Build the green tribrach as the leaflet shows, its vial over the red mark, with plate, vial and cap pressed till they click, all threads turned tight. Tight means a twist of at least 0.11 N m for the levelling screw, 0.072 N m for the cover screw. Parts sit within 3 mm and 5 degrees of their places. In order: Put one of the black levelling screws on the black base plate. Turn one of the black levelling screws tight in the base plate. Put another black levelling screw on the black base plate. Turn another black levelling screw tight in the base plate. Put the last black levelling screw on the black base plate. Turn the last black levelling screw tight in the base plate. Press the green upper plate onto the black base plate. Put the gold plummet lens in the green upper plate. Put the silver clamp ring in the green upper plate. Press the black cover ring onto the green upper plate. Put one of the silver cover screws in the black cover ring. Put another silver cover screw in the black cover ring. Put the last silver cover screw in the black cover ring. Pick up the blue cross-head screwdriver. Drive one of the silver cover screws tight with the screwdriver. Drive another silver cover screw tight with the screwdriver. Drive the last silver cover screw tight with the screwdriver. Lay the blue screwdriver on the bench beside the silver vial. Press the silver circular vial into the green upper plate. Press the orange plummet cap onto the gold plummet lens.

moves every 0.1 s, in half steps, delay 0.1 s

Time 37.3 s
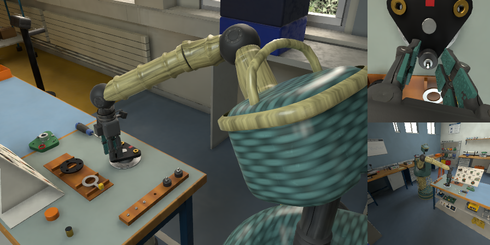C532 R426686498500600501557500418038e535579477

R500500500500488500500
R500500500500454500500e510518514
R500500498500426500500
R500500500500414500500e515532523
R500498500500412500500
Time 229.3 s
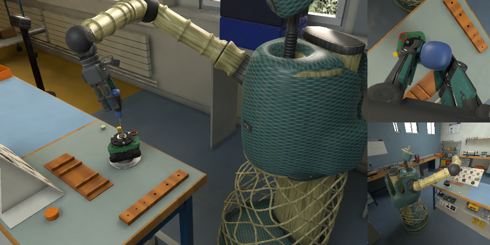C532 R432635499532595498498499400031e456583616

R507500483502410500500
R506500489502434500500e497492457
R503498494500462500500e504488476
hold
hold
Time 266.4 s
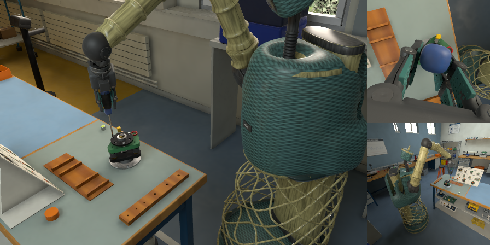C532 R426638505493596529596500526030e516531557

R504484503500460500500
R510492504500438500500e504486561
R511496506500412500500e495486594
R511498510500394500500e484492621
R508500515498388500500e469504639
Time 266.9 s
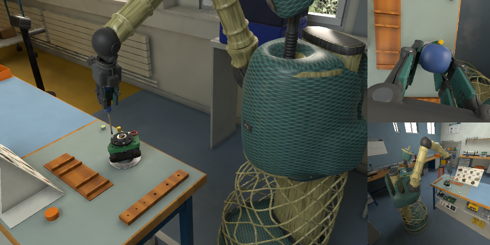C532 R428635506478595520565499576030e515528577

R506500515498390500500e456520649
R504500513500396500500e442538647
R500502512500398500500e433556641
R496502512500400498500e426570634
R494500511500402498500e421584623
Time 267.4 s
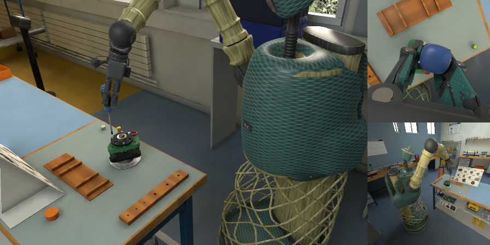C532 R429635509470595494478499598030e504535609

R494502509500404500500e422592607
R493502507500406500500e425594585
R491500507500408500500e431592564
R488500502500408498500e434588544
R488502500500410498500e437580524
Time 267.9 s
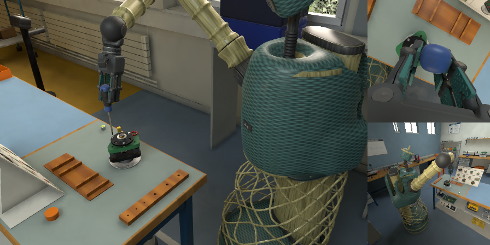C532 R427635512487596473409499542030e484559636

R490502498500410500500e442570509
R490500496500408500500e446560493
R488500496500404500500e449550476
R489502492500402500500e449546463
R491500491500402500500e451538452
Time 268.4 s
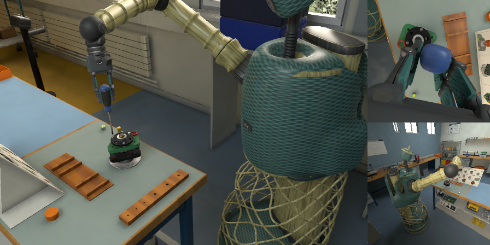C532 R424635512513596473410500456030e468578637

R494500489500398500500e455530440
R496500485502394500500e458526432
R497500483502390500500e461522427
R499500484502394500500e469516430
R502500486502416500500e480510446
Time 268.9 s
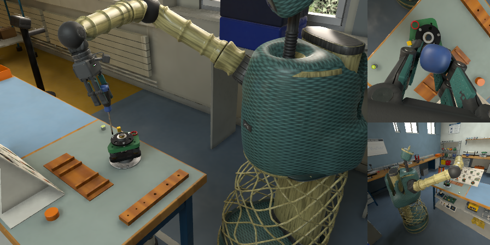C532 R421635509530595499499499400030e454587617

R503500492500442500500e489506466
R503500496500472500500e494502485
hold
hold
hold
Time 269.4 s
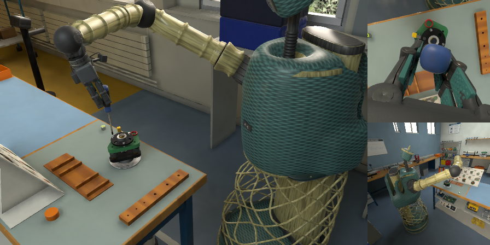C532 R422636507528595510534500406030e452588613

R500504498
R500512498
R502514500
R502510500500504500500
R502506502500524500500
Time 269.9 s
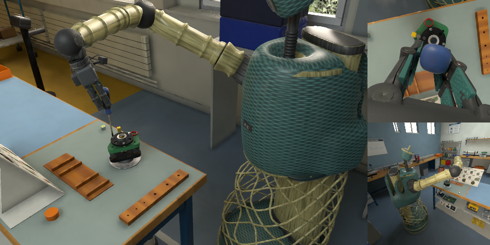C532 R422638507528595510534500406030e452589613

R501504504500548500500
R501506508500576500500e517496547
R502506511500598500500e526492563
R506506515498606500500e533484570
R506506511500606500500e538476567
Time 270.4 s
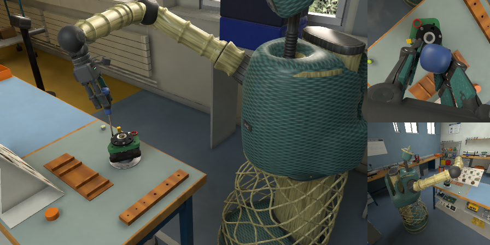C532 R422638509528596490470499405031e458586627

R507506507502604498500e542470555
R510506504502602498500e545464546
R509506506500598498500
R510506504500594498500
R510506500502594498500e549442508
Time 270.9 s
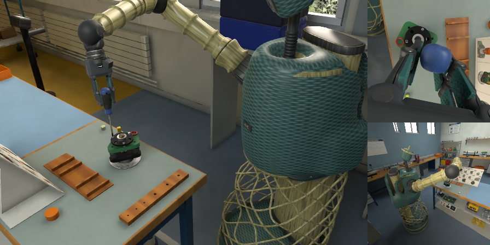C532 R424638512510595471407498462031e468578638

R512506498502592498500
R513506496502592498500
R509506493503592496500e558416457
R509506493503592496500e559414439
R509506493501592496500e563410421
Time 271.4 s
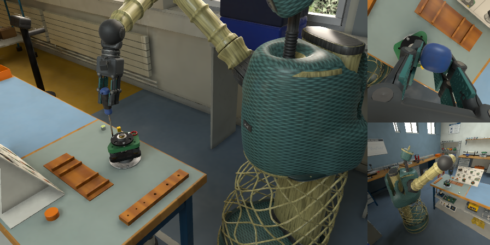C532 R427638511482595475417499555030e487554632

R508506491501596496500e569408400
R508504487503598496500e568414379
R506504487503600496500e568426367
R506504487500604498500e563438358
R502504486500608498500e556456355
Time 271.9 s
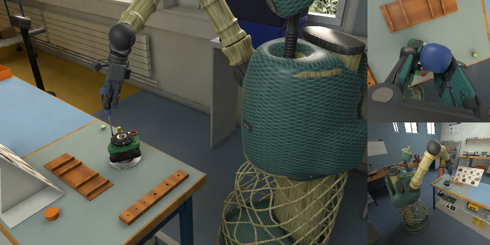C532 R428638509470595496484500599030e503535607

R498504486500610498500e544472353
R494504487500614498500e535488358
R492504489500616500500e523500368
R491504492500604502500e514510391
R492504497500580502500e507512420
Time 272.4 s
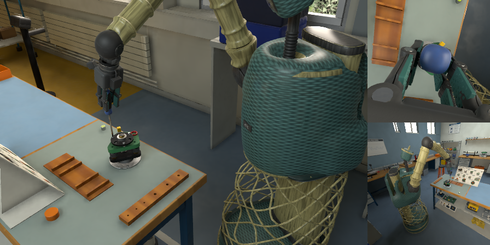C532 R427638506485596525584499554031e514530565

R496498499500550502500e506508452
R500488498502516502500
R504482499502486502500
R508484501500462502500e506488535
R507492505500438500500e498488562
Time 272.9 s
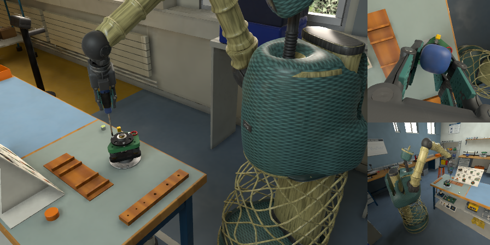C532 R426636505491595528595499532030e516530560

R507498507500410500500e491490592
R509500508500394500500e481496618
R510498512500388500500e468508637
R508500513500390500500e454524647
R502500512500392498500e442542649
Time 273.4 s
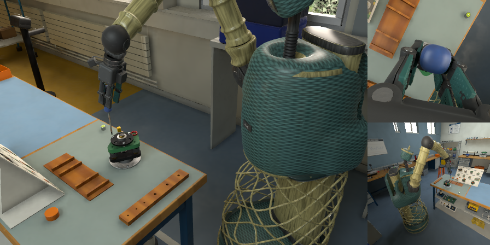C532 R428635507472595512538499593030e512529587

R498500512500394498500e432560643
R496502510500398498500e428574634
R496502512500402500500e426584620
R494502509500404500500e427590604
R491500507500406498500e428594584
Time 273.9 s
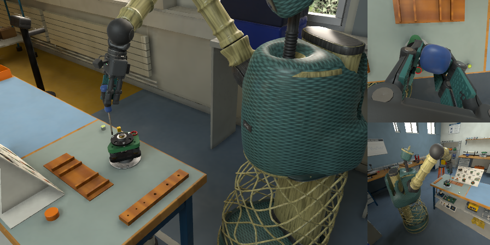C532 R428635510475595484442499582030e494546624

R487500506500408498500e433592562
R489502504500410500500e438584543
R492502501500410500500e442576523
R490500498500408500500e444568505
R486500496500406498500e447560489
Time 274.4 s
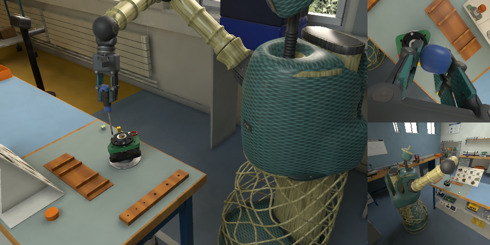C532 R426635512497596471400499507030e476569639

R487500494500406498500e447552475
R491500492500404500500e449544463
R493500491500400500500e453536452
R494500489500396500500e457530440
R495502483502392500500e459526430
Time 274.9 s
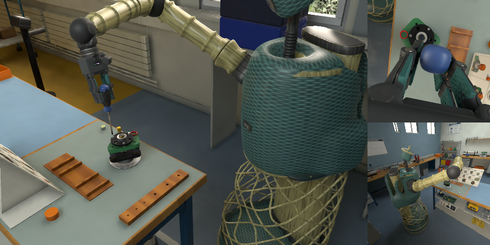C532 R422635511524595482442499418030e459585628

R497502483502390500500e463520427
R503500484502398500500e472514435
R504498488500418500500e482510450
R503498492500446500500e489506468
R505500495502474502500
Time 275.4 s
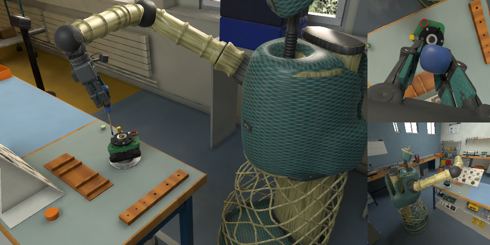C532 R422636508529595506524499403030e453589615

hold
R500498500500500500500
hold
hold
hold
